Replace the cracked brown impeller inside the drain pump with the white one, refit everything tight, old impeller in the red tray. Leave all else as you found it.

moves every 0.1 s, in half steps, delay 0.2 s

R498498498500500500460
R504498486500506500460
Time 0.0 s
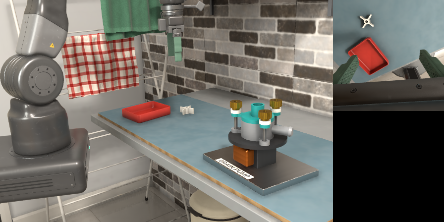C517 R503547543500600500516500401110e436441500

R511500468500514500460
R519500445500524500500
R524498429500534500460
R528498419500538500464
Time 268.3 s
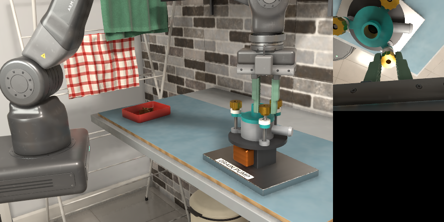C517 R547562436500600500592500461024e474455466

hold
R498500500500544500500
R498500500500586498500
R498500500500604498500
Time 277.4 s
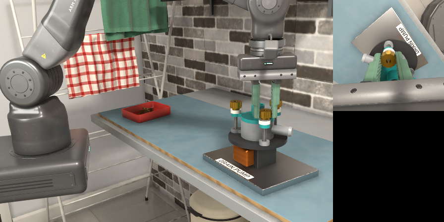C517 R547564436500600500402500518025e475456466

R498498500500614500500
R498498500500614500500
R498498500500606500510
R496498500500566500508
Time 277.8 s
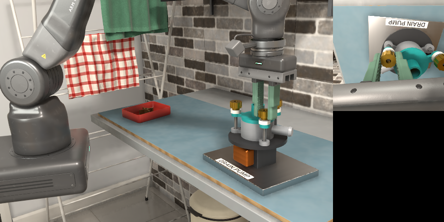C517 R548564436500600500447500585025e475456466

R496498500500526500500
hold
hold
hold
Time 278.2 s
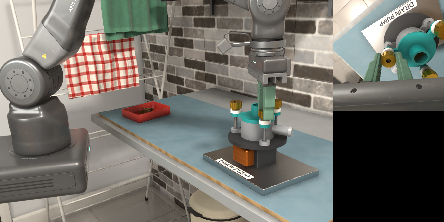C517 R548564436500600500496500600029e475456466

R500498500500490500500
R500498500500452500500
R498498502500412500500
R496498502500392500500
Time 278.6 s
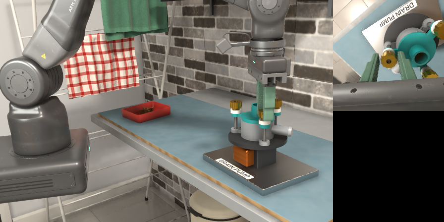C517 R547564436500600500493500600033e475456465

R498498502500388500500
R498498500500386500500
R498500500500386500500
R498498500500386500500
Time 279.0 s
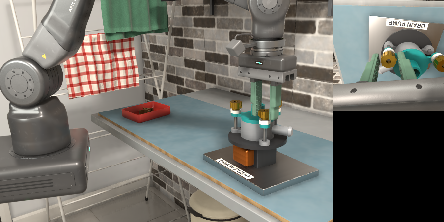C517 R547564436499600500429500571033e475456466

R498498502500386500500
R498498502500386500500
R498498502500386500500
R498498500500386500500
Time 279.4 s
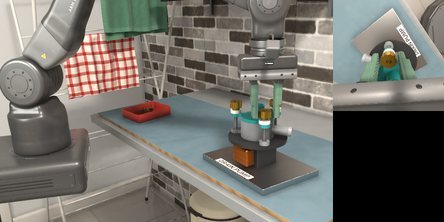C517 R547564436500600500400500495033e475456466

R498498500500386500500
R498498500500388500500
R498498502500388500500
R498498502500386500500
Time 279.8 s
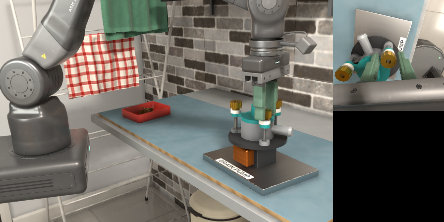C517 R547564436500600500437500422033e475456466

R498498502500386500500
R498498500500386500500
R498498500500386500500
R498500500500386500500
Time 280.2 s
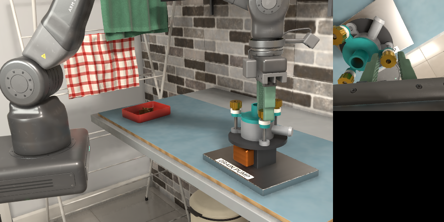C517 R548564436500600500515500401033e474455466

R498500502500386500500
R498498502500386500500
R498498502500386500500
R498498500500388500500
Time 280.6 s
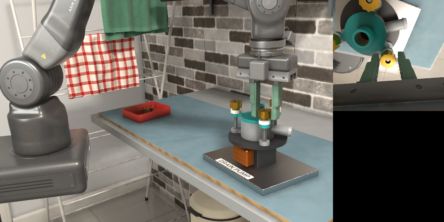C517 R548564436500600500584500445033e475456465

R498498500500388498500
R498498500500386498500
R496498502500386500500
R498498502500386500500
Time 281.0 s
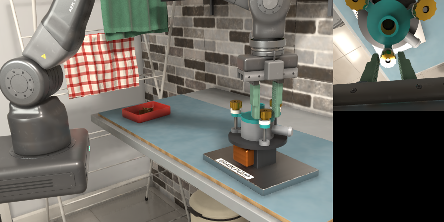C517 R548564436500600500597500525033e475456465

R498498502500394500500
R498500500500432500500
hold
hold
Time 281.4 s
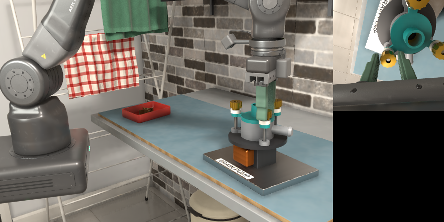C517 R547564436499600500548500588033e475456466

R498498502500500500467
hold
hold
R498498500
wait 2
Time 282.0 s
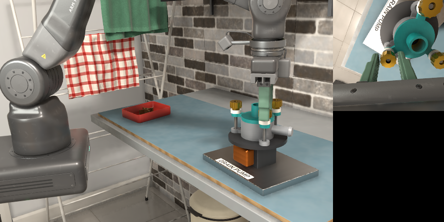C517 R548564436499600500537500593033e475456466

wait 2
R498498500500548498500
R498498500500594498500
R498498500500612500500
R498498502500612500500
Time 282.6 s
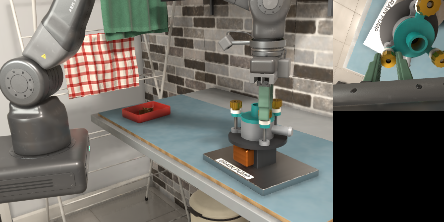C517 R547564436499600500549500587025e475456465

R498498502500614500500
R498498502500614500500
R498498502500614500500
R498498500500614500500
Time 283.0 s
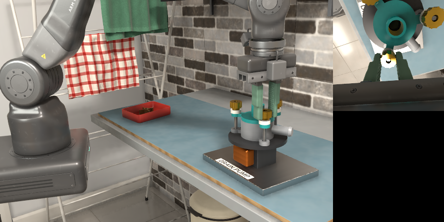C517 R547564436500600501597500523025e475456465

R498498500500614500500
R498498500500614500500
R500498500500614500500
R500498500500614500500
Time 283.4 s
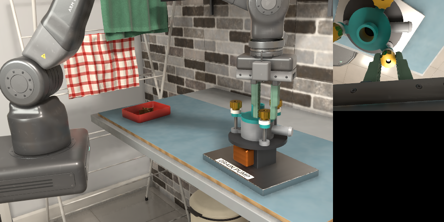C517 R547564436500600500582500443025e474456465

R500498500500612500500
R500498500500612500500
R500498500500614500500
R500498500500614500500
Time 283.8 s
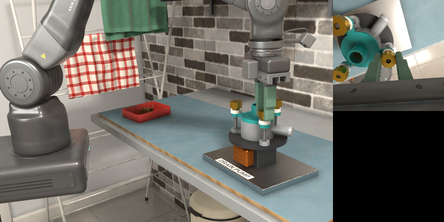C517 R547564436500600500513500401025e474455466

R500498500500614500500
R500498500500614500500
R500498500500614500500
R498498500500614500500
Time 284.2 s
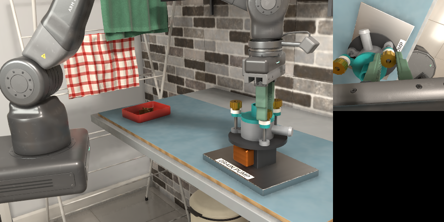C517 R547564436500600500435500424025e475456466

R498498500500614500500
R498498500500614500500
R498498500500614500500
R498498500500614500500
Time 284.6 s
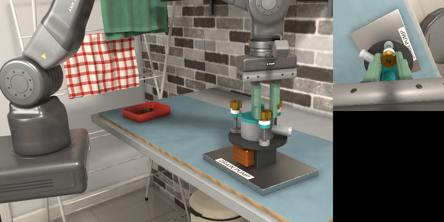C517 R547564436500600499400500497025e475456466

R498498500500614500500
R498498500500614500500
R498498500500614500500
R498498500500606500510
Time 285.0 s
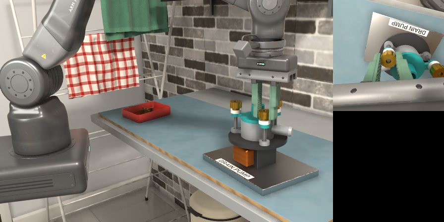C517 R547564436500600500431500572025e475456466

R498498500500566500508
R498498500500524500500
R498498500500504500500
R498498502500494500500
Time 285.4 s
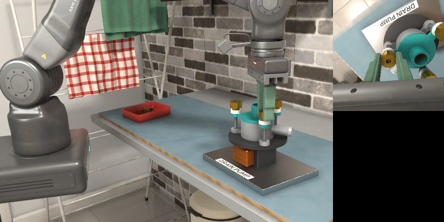C517 R548564436499600500494500600033e475456466

R498498502500456500500
R498498502500414500500
R496498500500394500500
R496500500500392500500
